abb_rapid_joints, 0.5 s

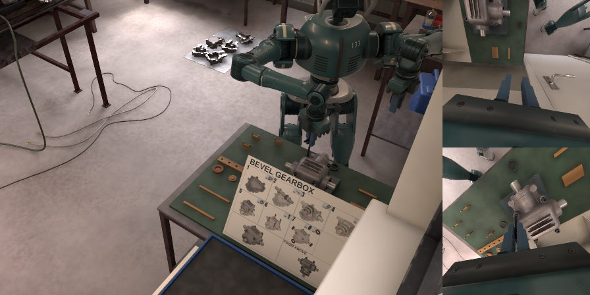R joints 106 34 -98 91 -77 92 -66, 489 -147 1073, -1 -1 -100, 84 55 -1, 6. L joints 124 14 -99 56 -62 107 -91, 522 99 1258, 1 0 -100, -70 71 0, 22. Torso joints 426. Base. Camera 1645 -454 2157, -72 -1 -69, 0 100 -1
T_ROB_R: MoveAbsJ [106.0,33.8,-97.8,91.3,-76.9,91.7,-66.5], vmax, fine, tool0;
T_ROB_R: g_MoveTo 5.5;
T_ROB_L: MoveAbsJ [123.8,13.7,-99.2,56.3,-62.1,107.2,-91.5], vmax, fine, tool0;
T_ROB_L: g_MoveTo 21.8;
Set_torso [425.7];
Set_base [0.0,0.0,0.0];

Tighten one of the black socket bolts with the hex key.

T_ROB_R: MoveAbsJ [106.9,33.9,-99.2,91.5,-76.1,90.6,-36.9], vmax, fine, tool0;
T_ROB_R: g_MoveTo 0.0;
T_ROB_L: MoveAbsJ [123.8,13.8,-99.3,56.5,-62.1,107.1,-91.4], vmax, fine, tool0;
Set_base [0.1,0.0,0.0];
